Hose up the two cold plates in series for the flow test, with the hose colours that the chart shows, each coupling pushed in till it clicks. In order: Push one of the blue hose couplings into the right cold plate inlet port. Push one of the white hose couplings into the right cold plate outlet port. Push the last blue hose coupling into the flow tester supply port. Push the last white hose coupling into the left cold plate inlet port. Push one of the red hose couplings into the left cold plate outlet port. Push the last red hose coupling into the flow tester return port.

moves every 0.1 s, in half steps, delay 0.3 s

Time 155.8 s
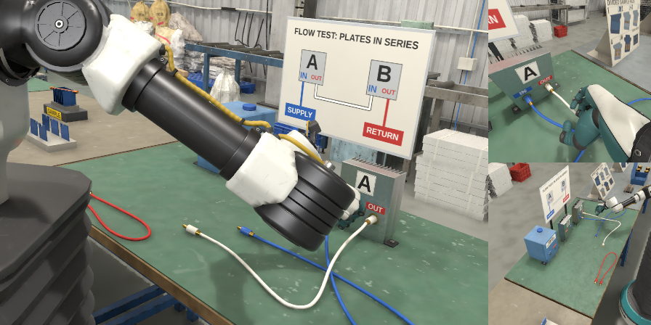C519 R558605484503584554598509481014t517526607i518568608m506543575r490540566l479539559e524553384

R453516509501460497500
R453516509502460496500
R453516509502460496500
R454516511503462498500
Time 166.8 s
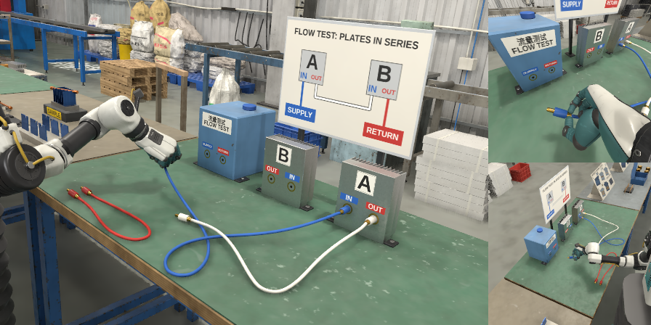C519 R452611570500583555599508488000t517535606i519555608m506545562r490543556l478542551e389587477

R503508534504536502500t502509495i501491495
R502506529504532502500t502508496i501492496
R500504522504526502500t502507497i501494497
R499500517503518501500t502506497
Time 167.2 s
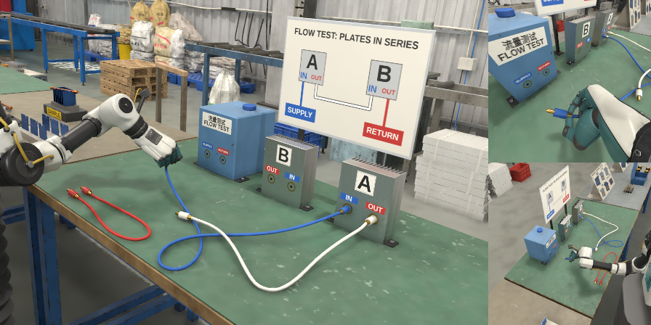C519 R454613578512582556592512463000t516535606i519555608m506545562r490543556l478542551e381591494

R498500508
Rt502508496i501493496
Rt502507497i501494497
Rt502508496i501493496
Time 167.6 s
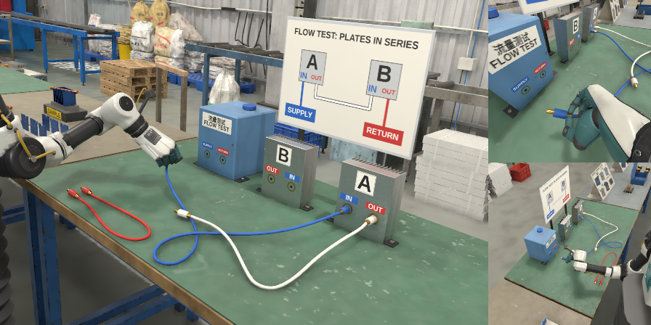C519 R455614582520581555585514449000t516535607i519555608m506545562r490543556l478542551e378590504

Rt502509495i502492495
Rt502510495i502491495
R498496501500502500500t502512494i502489494
R506502506503510501500t503513493i502488493
